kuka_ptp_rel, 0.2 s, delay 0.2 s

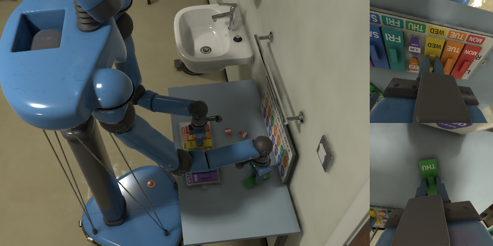R joints -5 23 76 0 -98 -17, 569 -173 28, 0 0 -100, 37 -93 0, 26. L joints -33 -3 110 0 -106 -146, 355 34 29, 0 0 -100, 0 100 0, 13. Torso joints 659. Base. Camera 242 -975 1440, 3 62 -78, 99 -10 -4

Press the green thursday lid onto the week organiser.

R: PTP_REL {A1 -0.08, A2 -0.21, A3 0.09, A4 -0.05, A5 0.25, A6 0.08}
R: GRIP(7.9)
L: PTP_REL {A1 -0.12, A2 0.07, A3 1.29, A4 -0.14, A5 -1.36, A6 0.08}
L: GRIP(22.9)
